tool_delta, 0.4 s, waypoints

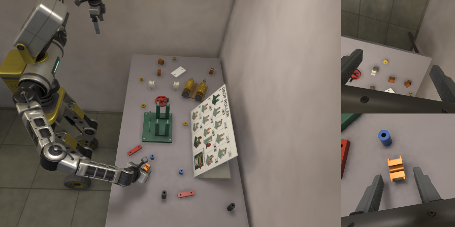R -65 1124 475, 32 80 51, 85 0 -53, 49. L -343 771 1155, 0 100 0, -2 0 100, 110. Base. Camera 1166, 5 80 59, 100 -6 0

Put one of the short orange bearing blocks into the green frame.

R500500508 L500500500
